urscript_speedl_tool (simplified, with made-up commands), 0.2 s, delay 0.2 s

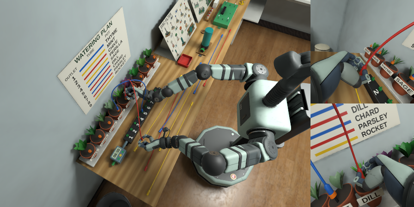R -192 1010 606, -88 22 -41, -45 -14 88, 1, tips 18 28 91, 16 46 92, 6 37 53, -9 36 47. L -88 1033 348, -74 30 60, 63 -2 78, 2, tips 15 -28 90, 16 -47 92, 6 -38 53, -9 -37 47. Base. Camera 1151, -1 88 48, 100 1 0

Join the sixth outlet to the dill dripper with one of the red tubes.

right: speedl(in_tool([0.000, 0.000, 0.000, 0.00, 0.00, 0.00]), a=5)
right: rq_move(255)
right: set_thumb([0.004, -0.002, 0.005])
right: set_index([0.000, 0.000, -0.005])
right: set_middle([0.000, 0.000, 0.000])
right: set_ring([0.000, 0.000, 0.000])
left: speedl(in_tool([0.003, -0.001, 0.000, 0.00, 0.00, 0.00]), a=5)
left: rq_move(255)
left: set_thumb([0.000, 0.000, 0.000])
left: set_index([0.000, 0.000, 0.000])
left: set_middle([0.000, 0.000, 0.000])
left: set_ring([0.000, 0.000, 0.000])
set_base([0.000, 0.000, 0.00])
